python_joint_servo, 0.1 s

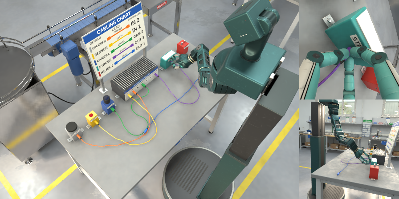R joints 55 35 54 43 -97 -2, 523 -355 58, 79 -9 -61, 20 -90 39, 5, tips 0 -9 149, 9 5 153, -11 6 151. Torso joints 711. Base. Camera -76 696 1311, 35 -46 -82, -80 -61 0
arm.servo_j([0.960, 0.607, 0.945, 0.754, -1.701, -0.031])
arm.gripper.move(0.005)
arm.move_thumb(0.000, -0.009, 0.149)
arm.move_index(0.009, 0.005, 0.153)
arm.move_middle(-0.011, 0.006, 0.151)
torso.move(0.711)
base.move(0.000, 0.000, 0.000)

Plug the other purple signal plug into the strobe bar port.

arm.servo_j([0.971, 0.583, 0.989, 0.763, -1.713, -0.039])
arm.gripper.move(0.000)
arm.move_thumb(0.000, -0.001, 0.145)
arm.move_index(0.008, 0.005, 0.153)
arm.move_middle(0.002, -0.001, 0.144)
base.move(0.000, 0.000, 0.001)
